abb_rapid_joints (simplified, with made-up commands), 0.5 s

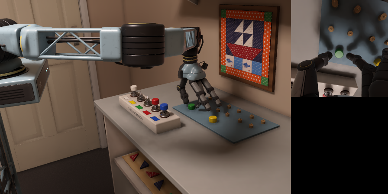R joints 35 91 82 97 -92 82 126, 748 125 44, 0 0 -100, 43 -90 0, 43, tips 0 -35 176, 30 124 157, 0 32 178, -30 125 157. Torso joints 563. Base. Camera 351 -1066 541, 15 93 -35, 98 -19 -8
MoveAbsJ [35.5,91.2,81.8,96.5,-92.0,82.0,125.9], v10, fine, tool0;
g_MoveTo 43.2;
Set_thumb [0.0,-34.6,175.5];
Set_index [30.3,124.3,157.2];
Set_middle [0.0,31.9,178.0];
Set_ring [-30.3,124.6,156.9];
Set_torso [563.2];
Set_base [0.0,0.0,0.0];

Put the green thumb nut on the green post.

MoveAbsJ [35.3,91.6,80.9,96.3,-92.6,81.1,126.0], v30, fine, tool0;
g_MoveTo 42.9;
Set_thumb [0.0,-35.1,175.5];
Set_index [30.3,124.6,157.7];
Set_middle [0.0,31.7,178.0];
Set_ring [-30.3,124.1,157.2];
Set_base [-0.1,0.0,0.0];
